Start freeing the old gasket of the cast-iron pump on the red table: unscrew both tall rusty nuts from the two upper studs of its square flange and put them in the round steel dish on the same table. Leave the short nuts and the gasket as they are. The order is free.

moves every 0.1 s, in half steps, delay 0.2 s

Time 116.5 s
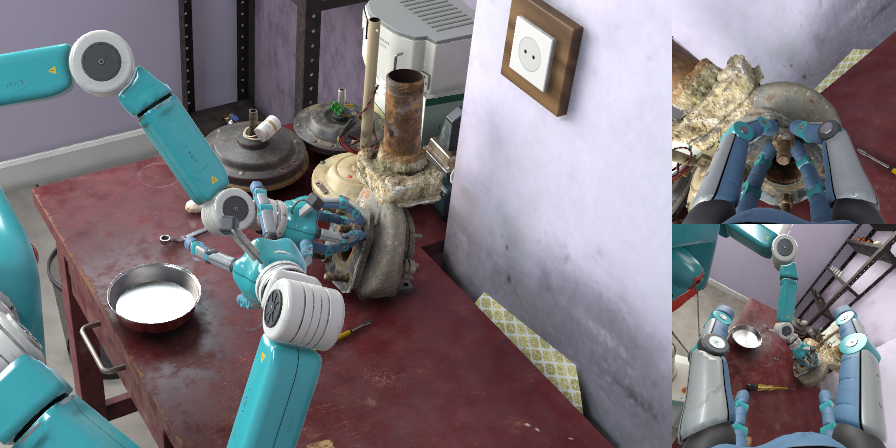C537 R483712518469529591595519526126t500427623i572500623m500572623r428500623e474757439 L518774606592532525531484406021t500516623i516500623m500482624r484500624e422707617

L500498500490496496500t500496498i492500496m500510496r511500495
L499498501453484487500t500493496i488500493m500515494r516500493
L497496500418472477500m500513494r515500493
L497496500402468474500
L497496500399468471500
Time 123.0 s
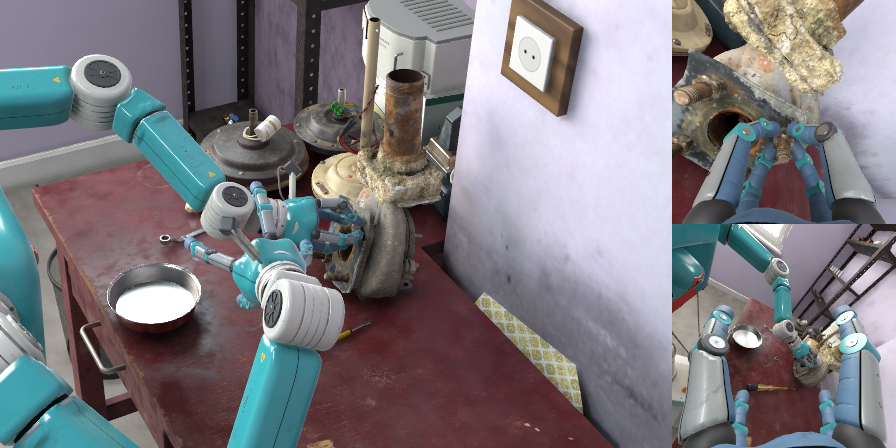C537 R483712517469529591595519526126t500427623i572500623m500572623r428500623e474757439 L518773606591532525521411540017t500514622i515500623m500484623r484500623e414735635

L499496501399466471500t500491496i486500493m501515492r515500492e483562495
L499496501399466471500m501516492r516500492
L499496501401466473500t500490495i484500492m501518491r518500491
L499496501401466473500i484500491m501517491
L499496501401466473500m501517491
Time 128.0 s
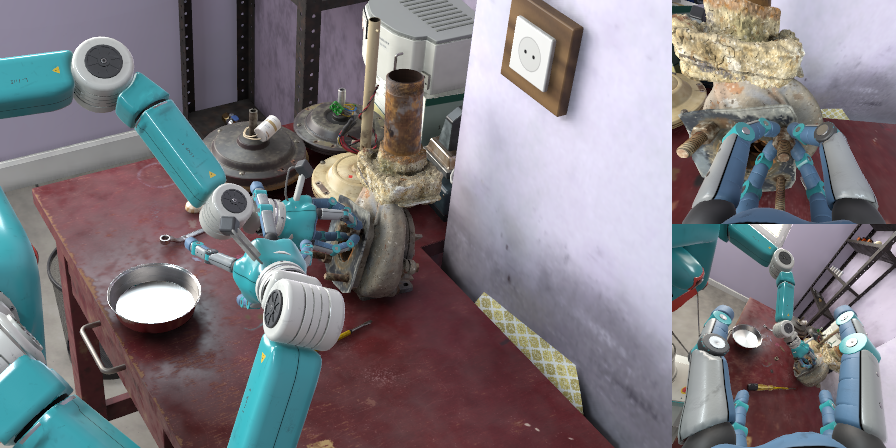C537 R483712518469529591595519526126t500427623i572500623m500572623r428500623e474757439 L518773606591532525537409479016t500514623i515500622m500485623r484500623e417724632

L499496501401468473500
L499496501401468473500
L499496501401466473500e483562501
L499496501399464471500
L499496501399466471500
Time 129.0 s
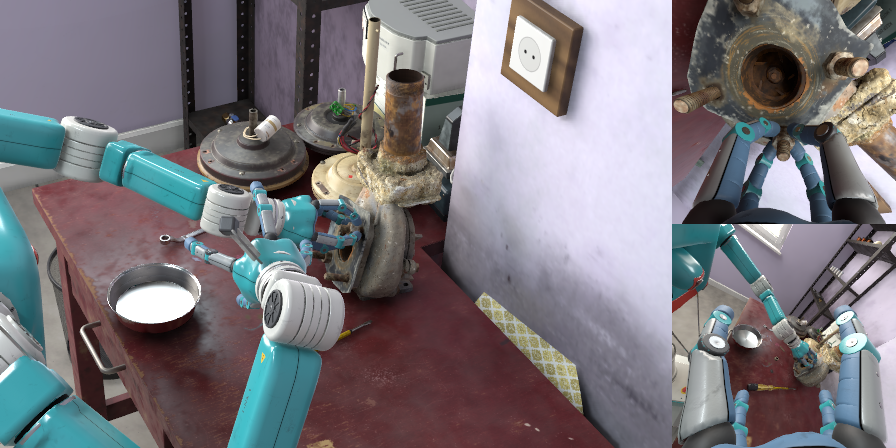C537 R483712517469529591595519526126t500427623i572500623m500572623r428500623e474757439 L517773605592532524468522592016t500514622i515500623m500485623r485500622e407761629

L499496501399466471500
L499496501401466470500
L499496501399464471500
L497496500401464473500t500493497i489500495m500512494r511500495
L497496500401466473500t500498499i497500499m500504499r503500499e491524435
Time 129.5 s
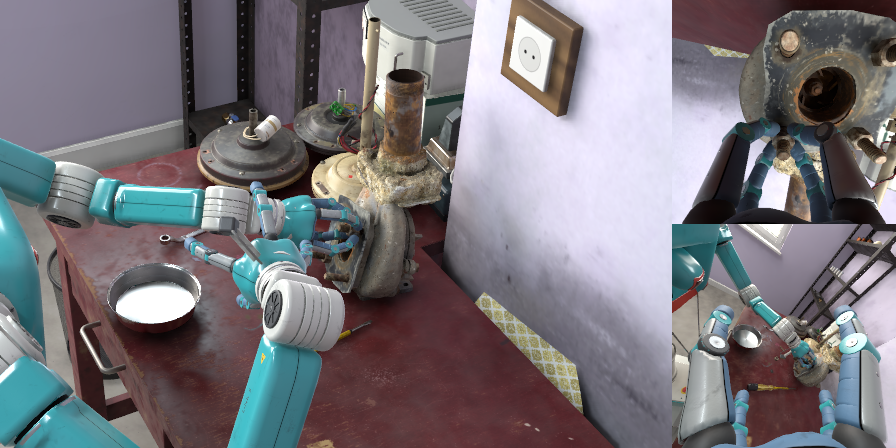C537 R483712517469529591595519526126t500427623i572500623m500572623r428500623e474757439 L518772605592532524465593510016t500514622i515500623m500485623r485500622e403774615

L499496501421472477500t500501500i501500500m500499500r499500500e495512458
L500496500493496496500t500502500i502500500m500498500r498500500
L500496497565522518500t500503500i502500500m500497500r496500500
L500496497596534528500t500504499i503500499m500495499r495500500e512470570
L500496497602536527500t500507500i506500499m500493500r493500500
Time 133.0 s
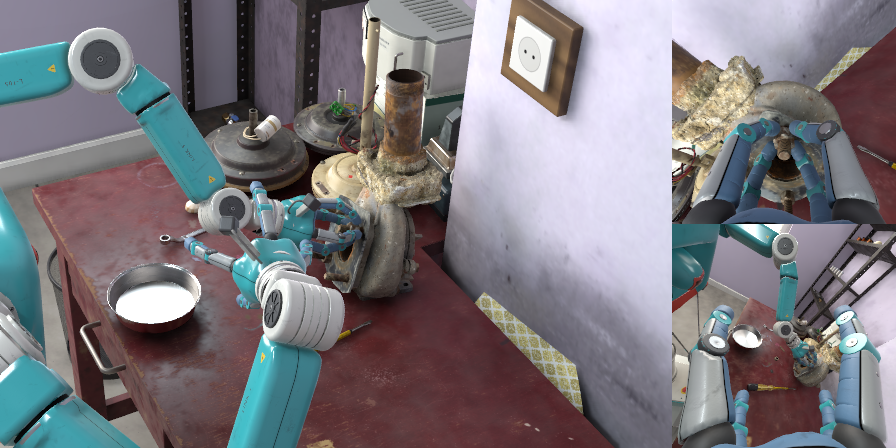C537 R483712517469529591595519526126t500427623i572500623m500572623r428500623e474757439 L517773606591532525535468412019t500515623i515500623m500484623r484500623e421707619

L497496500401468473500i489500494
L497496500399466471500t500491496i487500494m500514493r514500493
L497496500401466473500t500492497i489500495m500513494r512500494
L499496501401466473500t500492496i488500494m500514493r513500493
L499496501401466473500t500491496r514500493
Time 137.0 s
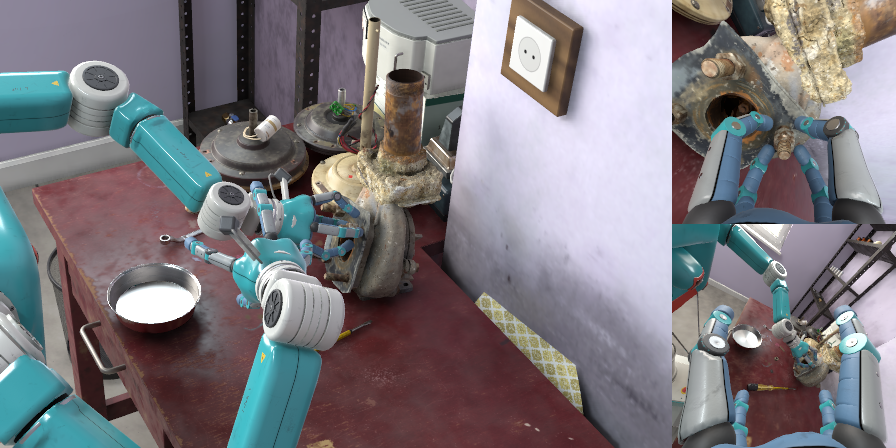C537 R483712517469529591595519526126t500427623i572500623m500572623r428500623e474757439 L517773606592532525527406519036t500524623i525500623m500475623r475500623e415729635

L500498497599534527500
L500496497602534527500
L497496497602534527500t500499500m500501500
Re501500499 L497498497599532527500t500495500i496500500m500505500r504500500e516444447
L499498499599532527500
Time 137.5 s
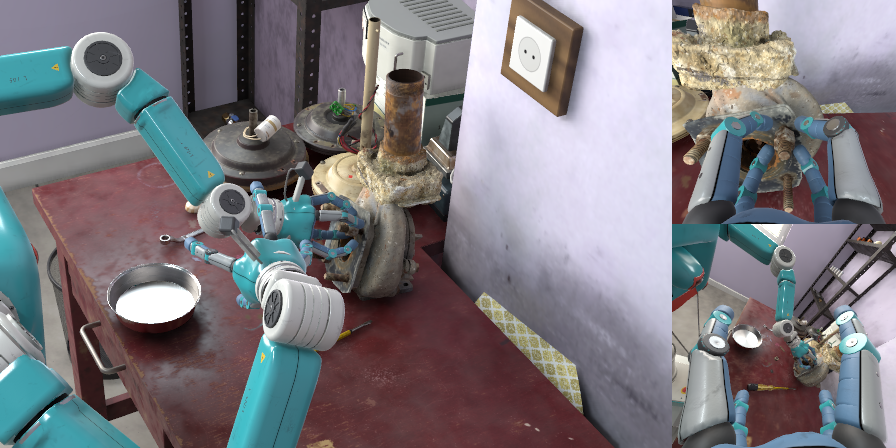C537 R483712518469529591595519526126t500427623i572500623m500572623r428500623e474757439 L517773606592532524539443427035t500524623i525500623m500476623r475500623e419713626

L499496499573524520500t500495500i496500500m500506500r504500500
L499496499533510508500t500495500i496500500m500506500r505500500
L497498500506502503500t500495500i496500500m500506500
Lt500495500i496500500m500506500r505500500
Lt500497500i495500500m500506499r505500500
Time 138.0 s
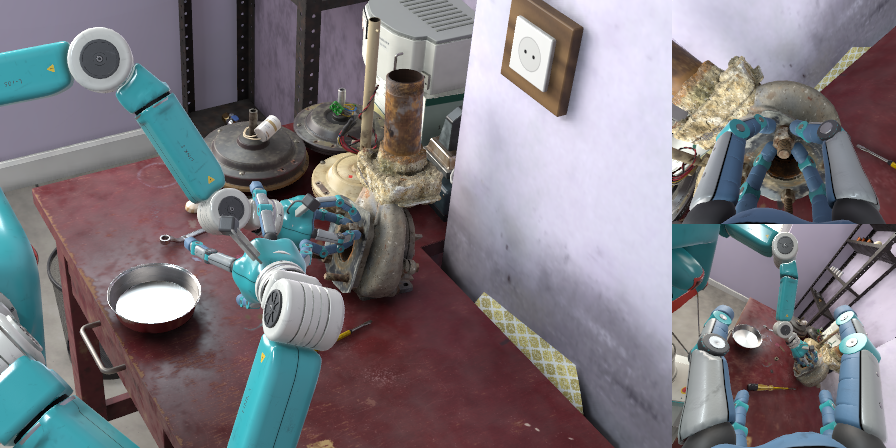C537 R483712518469529591595519526126t500427623i572500623m500572623r428500623e474757439 L517773606592532525531484406020t500516623i519500623m500483624r481500623e421705617

L499496499473490492500t500500499i495500500m500501499r503500500
L500496500431478481500t500498499i499500499m500504498r502500499
L500496500407470475500t500493497i493500496m500511495r509500496
L499496501401466473500t500489495i488500493m500518491r515500492
L499496501401466473500t500487494i486500493m500520490r517500491
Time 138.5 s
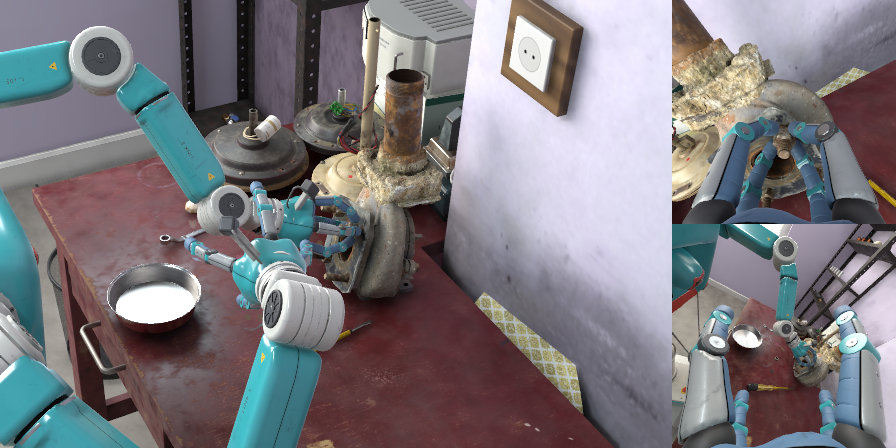C537 R483712518469529591595519526126t500427623i572500623m500572623r428500623e474757439 L517773606592532524539442428018t500515623i516500623m500484624r483500623e420711625

L497494503399466471500
L497494503401466473500
L497494503401466473500e483558525
L499494504399466471500
L499494504401466470500
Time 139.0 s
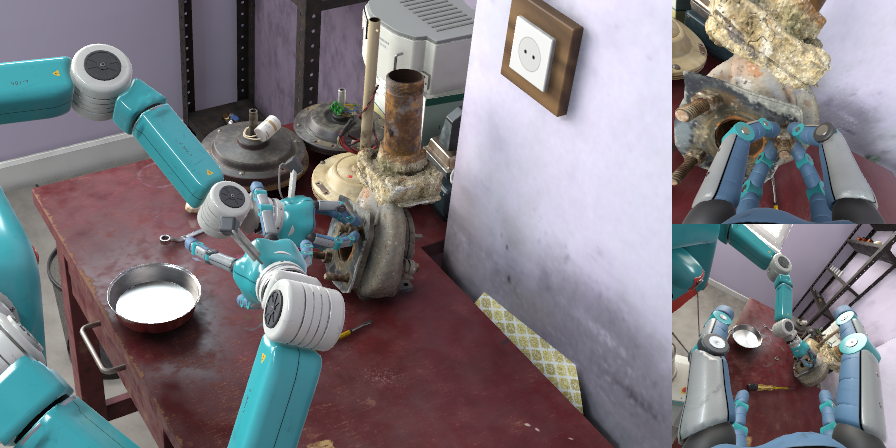C537 R483712517469529591595519526126t500427623i572500623m500572623r428500623e474757439 L517773605591533524528406520016t500514623i515500622m500485624r484500623e415727635

L497494506402466471500
L497494506401466473500
L497496506401464473500
L499496504399464471500e482564487
L499496504401464473500
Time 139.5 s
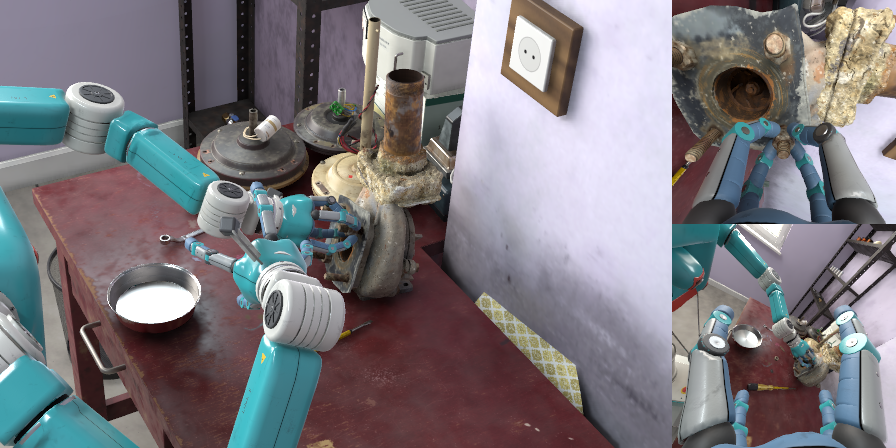C537 R483712517469529591595519526126t500427623i572500623m500572623r428500623e474757439 L517773605592532524485472595016t500514623i515500622m500484624r484500623e410747636

L497496506401464473500
L497496506402466471500
L499496504402466471500
L499496504401464473500t500489494i487499493m499520488r515499492
L499498504401464473500e486550450
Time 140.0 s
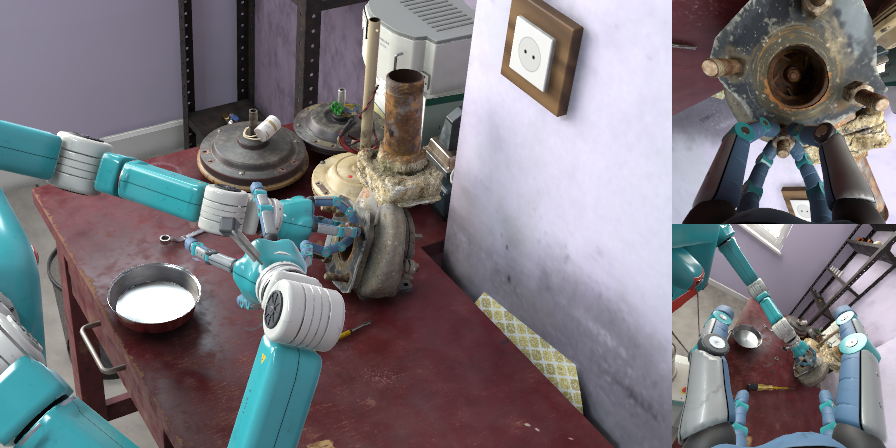C537 R483712517469529591595519526126t500427623i572500623m500572623r428500623e474757439 L517773605592532524461565565016t500514623i515500622m500485624r485500623e405764628

L497498503401464473500i486499493m499520489r514499492
L497498503401464473500i487499494m499519490r514499493
L499498501398464473500t500495498i494499497m500510496r507499497
L499498501401466473500t500501500i499500500m500500501r499500500
L499498501455484487500t500501500i501500500m500498500r498500500
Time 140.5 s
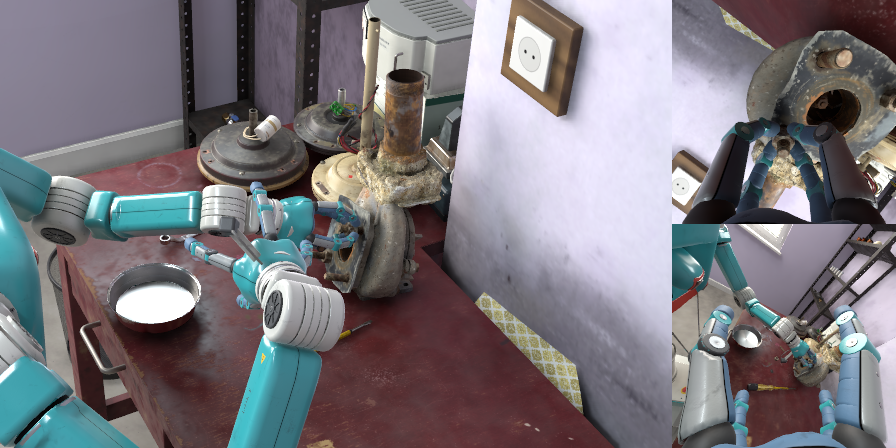C537 R483712517469529591595519526126t500427623i572500623m500572623r428500623e474757439 L517772605592532524473594480016t500514623i516500622m500485624r485500623e402776611

L500496500534510510500t500502500i502500500m500497500r497500500e504488528
L501494499586530524500t500503500i502500499m500497499r496500500
L500494497602536527500t500509499i507500499m500492499r492500500
L500496494602536527500i507500499m500493499
L500494494602536527500t500505500
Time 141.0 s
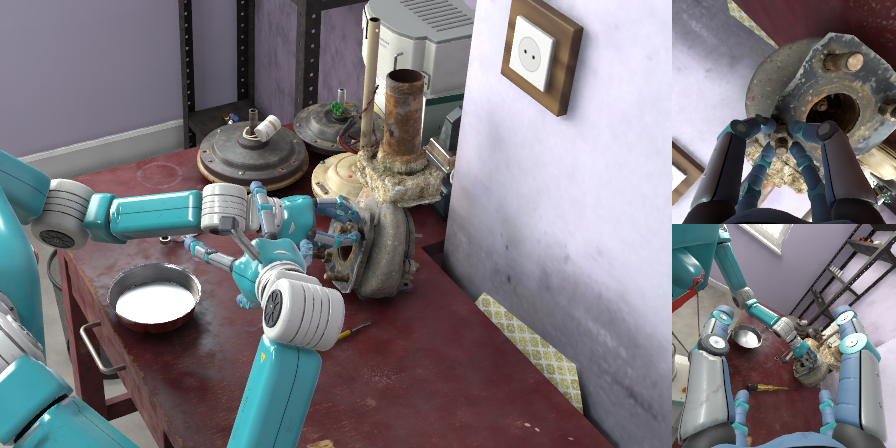C537 R483712518469529591595519526126t500427623i572500623m500572623r428500623e474757439 L517772606591532525463591520030t500521623i523500623m500478624r479500622e402773617

L498496496602536527500i501500501m500498500e517446559
L499496499601536529500
L500496500601534529500
L499496499599534527500
L499496499599534527500i499500500
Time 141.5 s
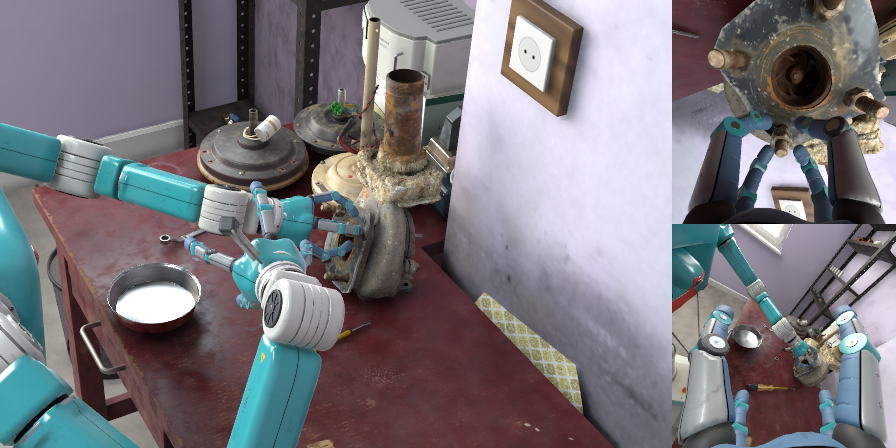C537 R483712518469529591595519526126t500427623i572500623m500572623r428500623e474757439 L517772605592532525466531589036t500525623i526500623m500475623r476500623e407759631

L499496499599534527500
L500496497601534529500e522426514
L499496499599534527500
L499496499599534527500
L497498497599534527500
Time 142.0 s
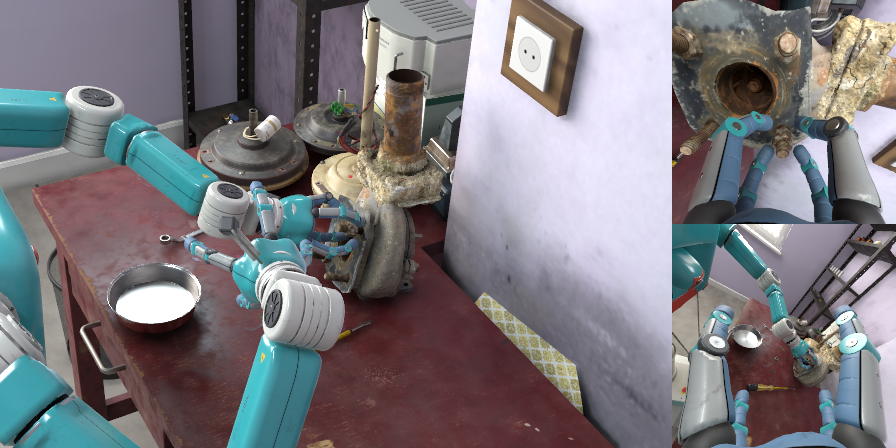C537 R483712517469529591595519526126t500427623i572500623m500572623r428500623e474757439 L517773606592532525501438578036t500525623i525500623m500475623r476500623e412740636

L499496499600534526500
L499496499599534527500e520432481
L500496497599532527500
L498496496602532527500
L497498497599534527500
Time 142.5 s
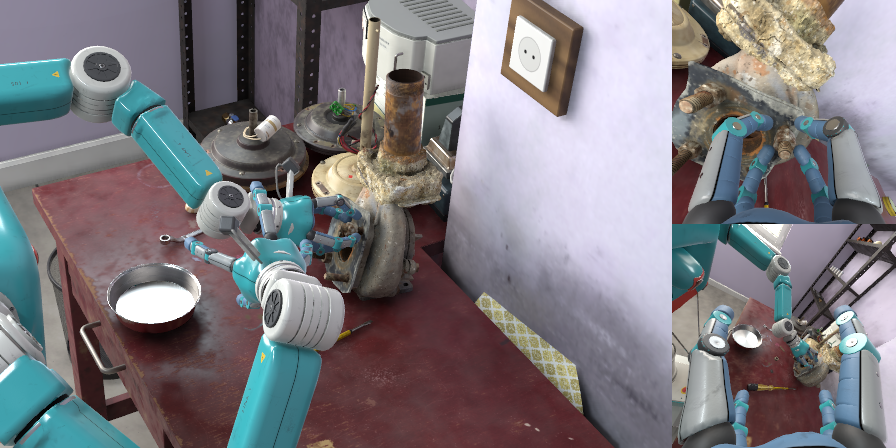C537 R483712518469529591595519526126t500427623i572500623m500572623r428500623e474757439 L517773606592531525536409480036t500524623i525500623m500475623r476500623e417722633

L499498499601534529500t500499500i499500500m500501500
Re500498500 L499498499599532527500t500495500i494500500m500506500r504500501e516444447
L498498496599532527500t500495500
L497496497573524520500t500494500i494500500m500506500r504500500
L497496500533512508500t500495500i494500500m500506500r506500500
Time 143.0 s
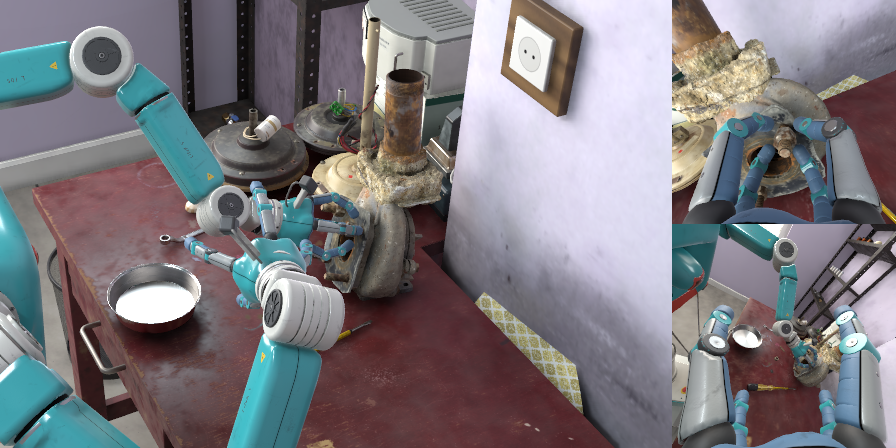C537 R483712517469529591595519526126t500427623i572500623m500572623r428500623e474757439 L516773605592531525533476409027t500520623i520500624m500479624r478500624e421707620

Lt500495500i494500500m500506500r506500500
Lt500495500i494500500m500506500r505500500
Lt500500499i494500499r506500499
Lt500496498i494500497m500507497r506500497
L500498500490496499500t500491495i488500493m500513493r512500494
L500498500454484488500t500487494i483500490m500518490r517500491
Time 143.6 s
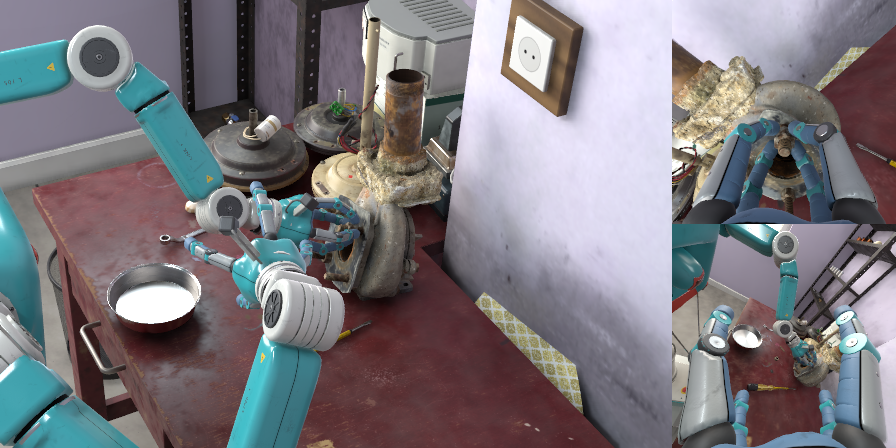C537 R483712518469529591595519526126t500427623i572500623m500572623r428500623e474757439 L516773606592531524530483406019t500516623i515500624m500484624r483500624e421705618

L499496499415472478500i483500490m500517490r517500491
L497496500401466473500
L497496500401466473500
L497496500399466471500i484500491
L499496501399466471500
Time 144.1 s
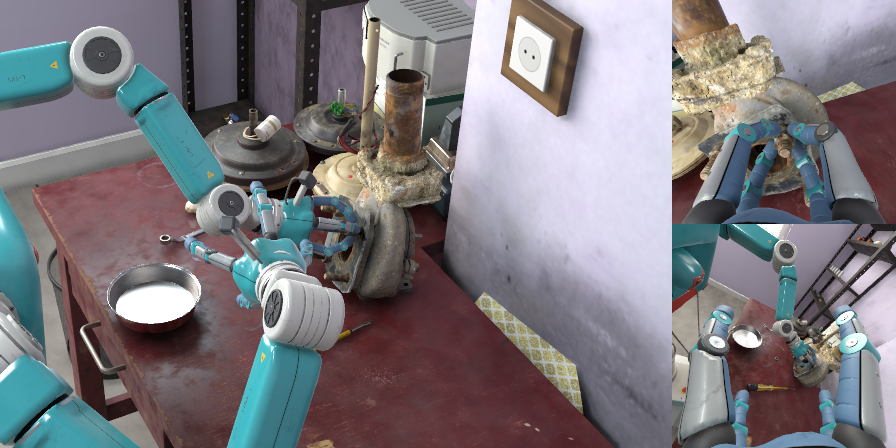C537 R483712518469529591595519526126t500427623i572500623m500572623r428500623e474757439 L516773606591532525541429443016t500515623i514500623m500485623r484500623e419716629

L499496501399466471500
L499496501401466473500e484560521
L499496501401466473500
L499496501401466473500
L499496501399466471500
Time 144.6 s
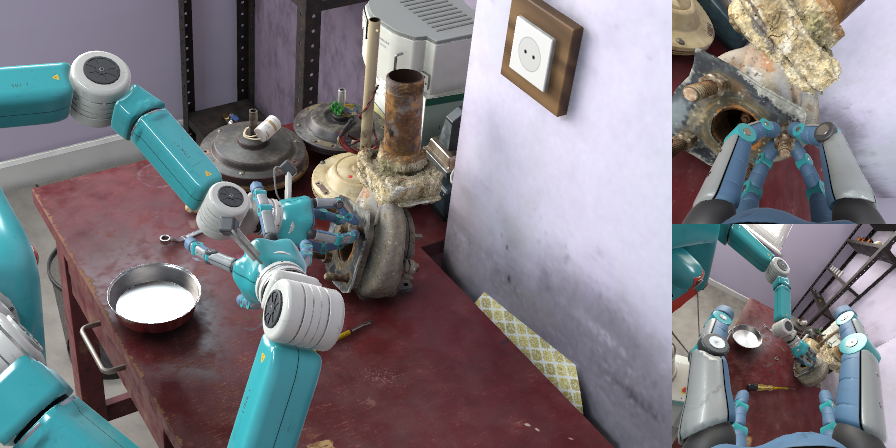C537 R483712517469529591595519526126t500427623i572500623m500572623r428500623e474757439 L516773605591532525517414548016t500514623i514500623m500485623r484500623e414733636

L499496501402466471500
L499496501401466473500
L499496501401466473500e482562484
L499496501399464471500
L499496501399464471500
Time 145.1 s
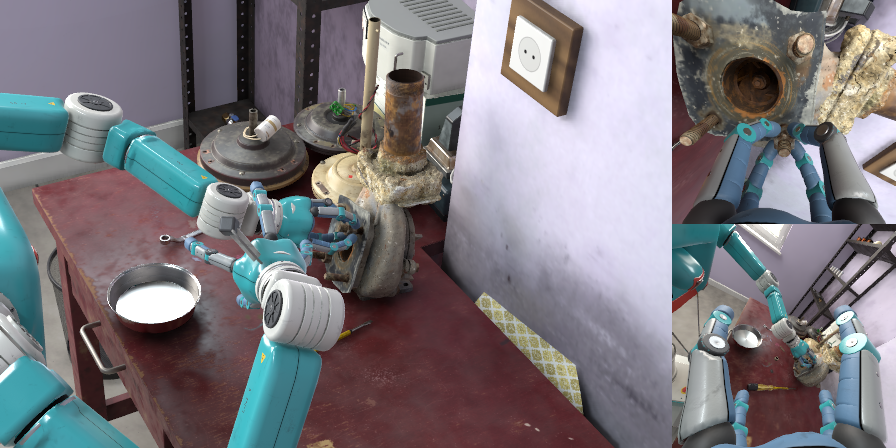C537 R483712517469529591595519526126t500427623i572500623m500572623r428500623e474757439 L516773605592532524481482596016t500514623i514500623m500485623r484500623e409752634

L499498501399466471500
L499498501399466471500
L499496501401466473500e486550453
L499498501401466473500
L500498500399464471500
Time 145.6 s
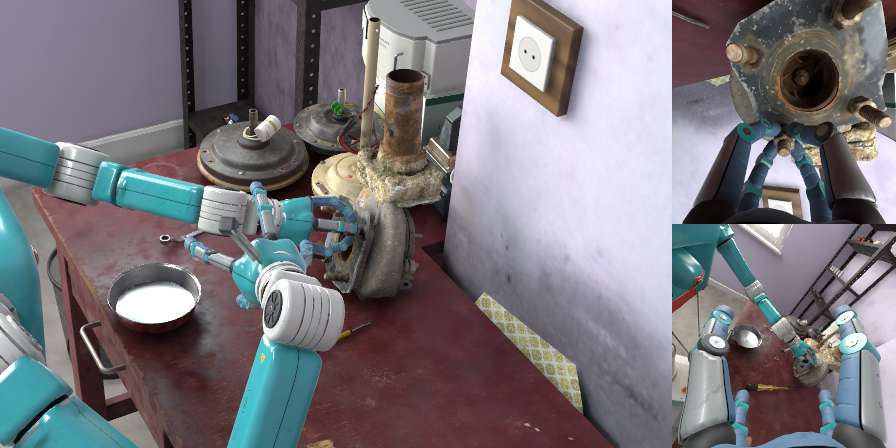C537 R483712517469529591595519526126t500427623i572500623m500572623r428500623e474757439 L517772605592532524460572557016t500514623i515500623m500485623r485500623e404768623

L499498499401464473500t500492496i488500494m500513493r511500494
L499496499401466473500t500498499i496500499m500504499r503500499e489528434
L500498500418472477500t500501500i501500500m500499500r499500500
L500498500493498496500t500502500i502500500m500498500r498500500
L500498500566524516500t500503500i502500500m500497500r496500500
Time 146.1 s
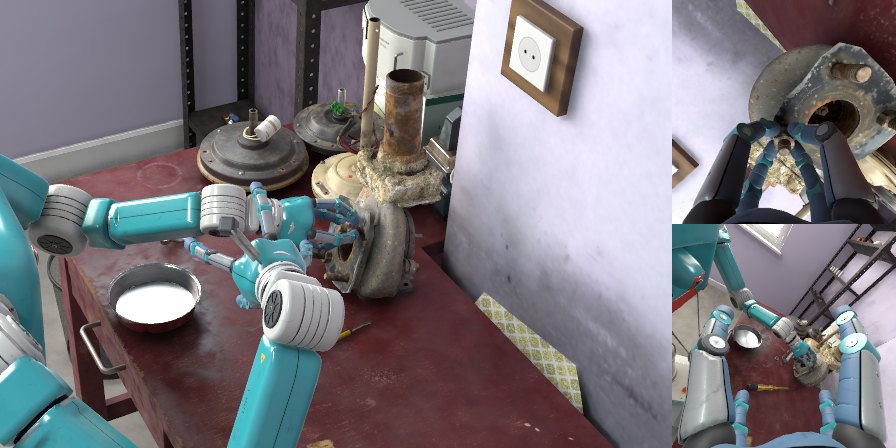C537 R483712517469529591595519526126t500427623i572500623m500572623r428500623e474757439 L516772605591532525478590463018t500516623i516500624m500485624r484500623e401777606

L500494497598534526500t500504500i503500499m500495500r495500500
L500494494602536527500t500507499i507500498m500491499r493500500e515460570
L498496496601534529500
L499496499601534529500t500504500i504500500m500496500r496500500
L500496497601536529500
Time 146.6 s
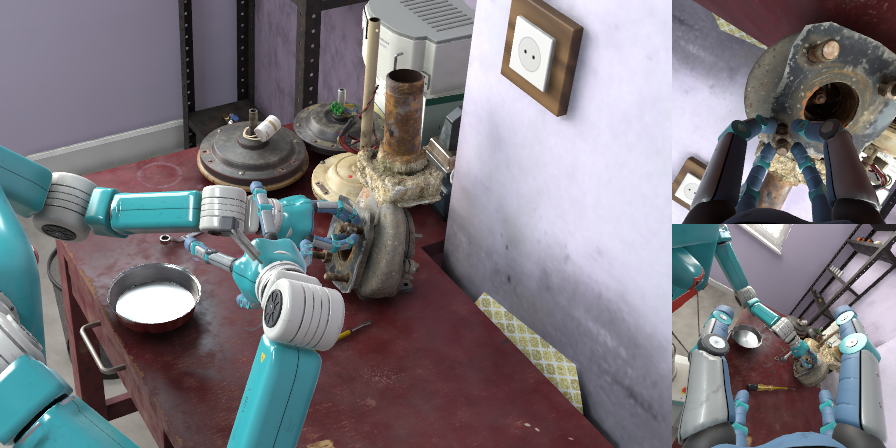C537 R483712517469529591595519526126t500427623i572500623m500572623r428500623e474757439 L516772605592531525462587530032t500522623i522500623m500477623r478500623e403769622

L500496497601536529500
L499496499599534527500e519436541
L499496499599534527500
L500496500599534527500
L499496499599534527500
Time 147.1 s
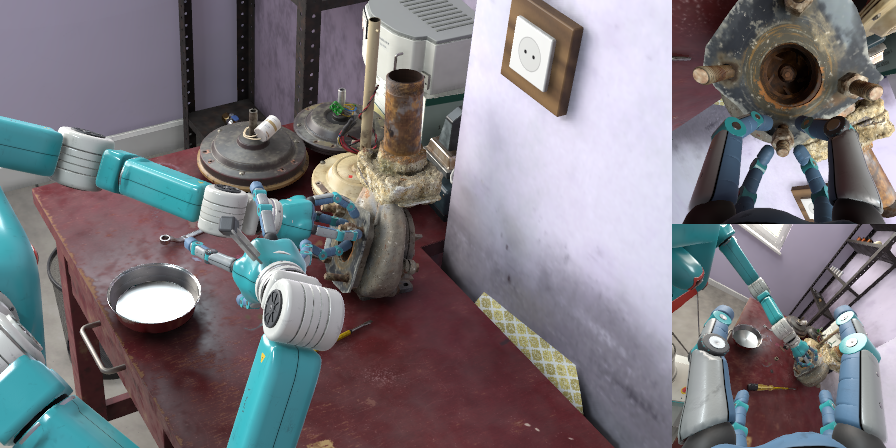C537 R483712518469529591595519526126t500427623i572500623m500572623r428500623e474757439 L516772605592531525471511595037t500525623i525500623m500475623r476500623e408753634

L497496500599534527500
L499496499599534527500
L500496497599534527500e521426497
L500496497601532529500
L499496499601532529500
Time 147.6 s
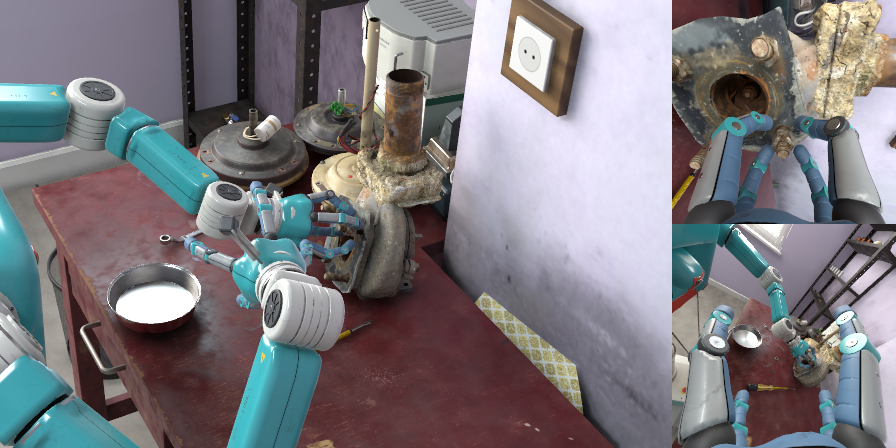C537 R483712518469529591595519526126t500427623i572500623m500572623r428500623e474757439 L516773605592531524509424564037t500525623i525500623m500475623r475500623e413735636

L497498497601534529500
L497498497599534527500
L497496497599534527500
L498496496599534527500e518440457
L499498499599534527500t500495500i495500500m500506500r505500500
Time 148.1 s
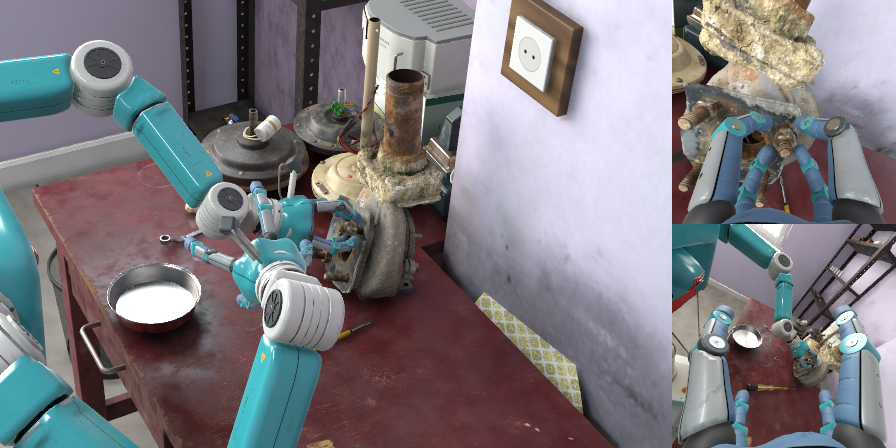C537 R483712518469529591595519526126t500427623i572500623m500572623r428500623e474757439 L516773605592531525539417460037t500525623i525500623m500475623r475500623e418717630

L499498499599532527500
L499498499591530525500t500495500i495500500m500506500r505500500
L499496499553518516500t500495500i495500500m500506500r505500500
Lt500495500i495500500m500506500r505500500
Lt500495500i495500500m500506500r505500500
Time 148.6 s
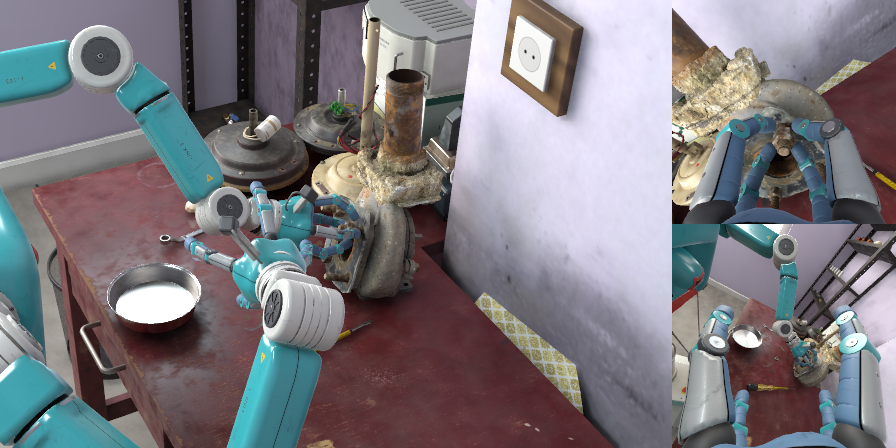C537 R483712517469529591595519526126t500427623i572500623m500572623r428500623e474757439 L516773606592532524531483406024t500519623i520500623m500481624r481500623e421705618

Lt500495500i494500500m500506500r503500500
Lt500498499i496500498m500505498r504500498
Lt500494497i490500495m500511494r510500495
L500498500474490493500t500489494i484500491m500517490r516500491
L499496499434478481500t500488493i483500491m500517490r517500491
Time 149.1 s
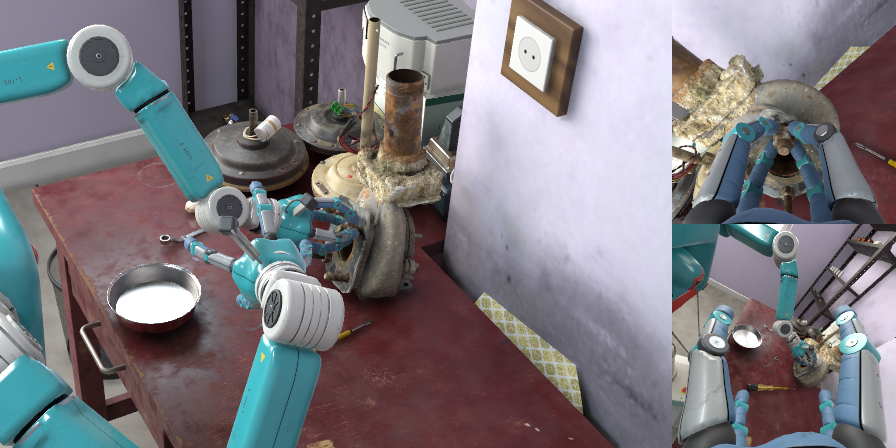C537 R483712518469529591595519526126t500427623i572500623m500572623r428500623e474757439 L516773606591532525532481407017t500515623i516500623m500485624r484500623e421705618

L499496499408470474500
L499496499401466473500
L497494500399466471500
L497494500399466471500r515500492e485556538
L499496501399466471500
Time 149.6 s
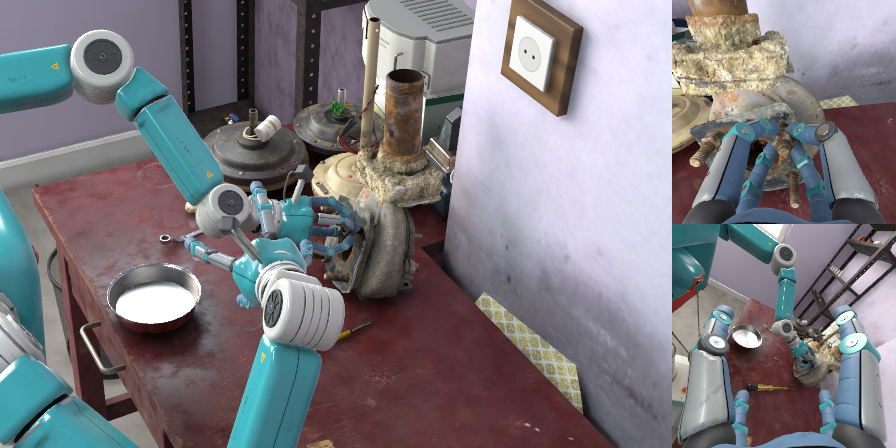C537 R483712517469529591595519526126t500427623i572500623m500572623r428500623e474757439 L516773605591532525540417461016t500515623i515500623m500486623r484500623e418718630

L499494501399466471500
L497494503401466473500
L497496503402466471500
L497496503401466470500
L497496503399466471500e480564501
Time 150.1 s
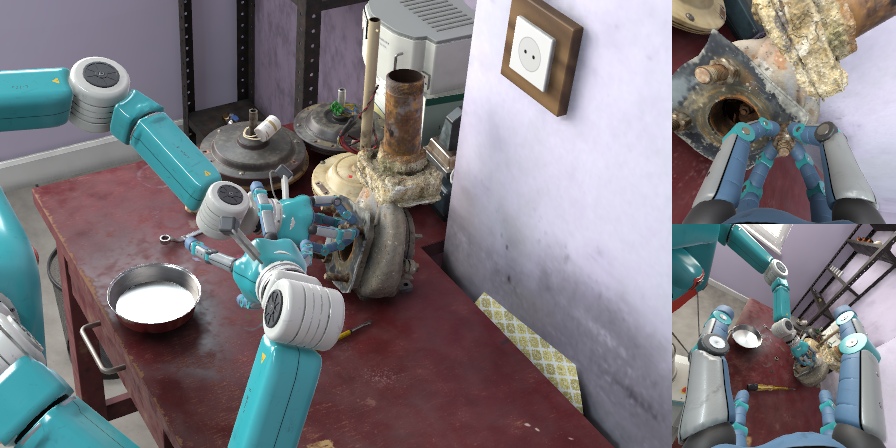C537 R483712517469529591595519526126t500427623i572500623m500572623r428500623e474757439 L516773605592532525509424565016t500514622i515500623m500485623r484500623e413735636

L499496501401466473500
L499496501401466473500
L497496503401466473500
L499496501402466471500
L499496501401466470500
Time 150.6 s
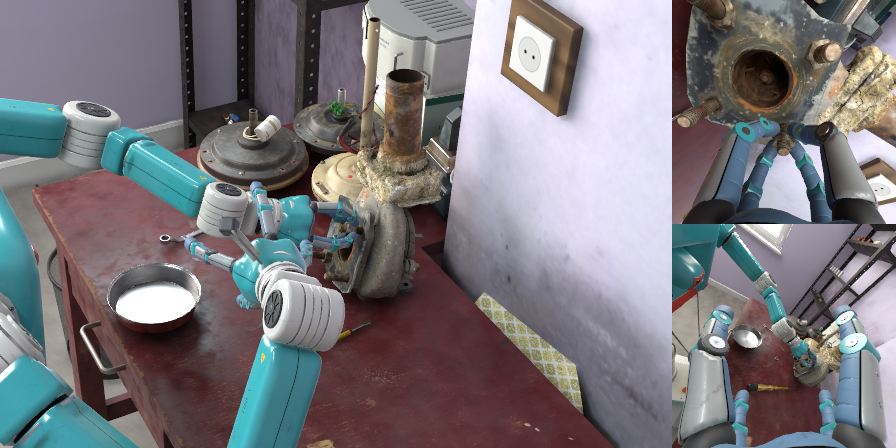C537 R483712517469529591595519526126t500427623i572500623m500572623r428500623e474757439 L516772605591532524474502597016t500514622i515500623m500485623r485500622e408754634

L497496500399464471500e482558463
L497496500401466473500
L497496500401466473500
L497496500401466473500
L499498499399466471500t500491496i485500492r513500494
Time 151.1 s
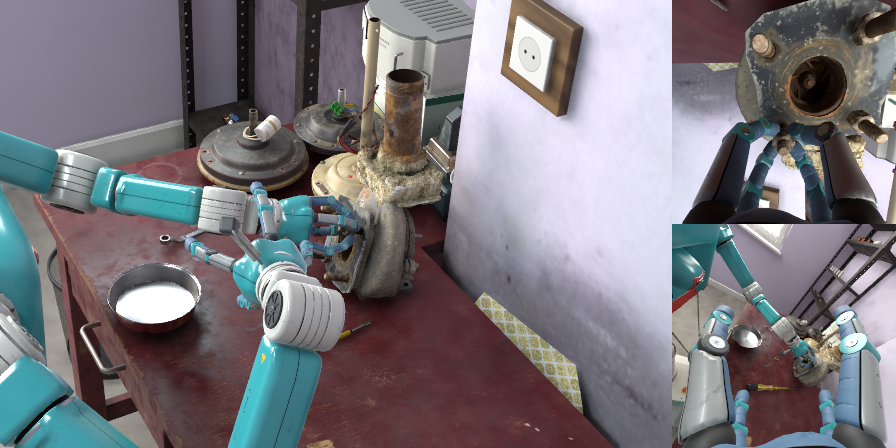C537 R483712517469529591595519526126t500427623i572500623m500572623r428500623e474757439 L516772605592532524461583540016t500514622i516500623m500485623r485500622e403770622

L499498499399464471500t500495498i492500496m500508496r507500497
L499498499401466473500t500500499i500500501m500499500r499500500e491524433
L499498499453484487500t500501500i501500500m500498500r498500500
L499496499534512510500t500502500i502500500m500497500r497500500
L500496497586530524500t500503500i503500499m500497500r496500500
